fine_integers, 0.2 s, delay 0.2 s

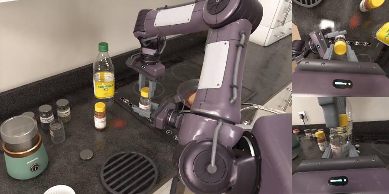R 547 345 998, 47 88 -4, 88 -47 0, 41. L 539 328 1073, 1 0 -100, 72 70 0, 38. Camera -252 350 1600, 82 -2 -57, 3 -100 8
54681,34516,99759,-15929,-9543,-15341,4117,53944,32814,107329,12221,28859,-9,3802

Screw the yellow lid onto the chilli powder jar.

54662,34525,99755,-15919,-9573,-15351,3186,53783,32900,106470,12257,28943,62,0
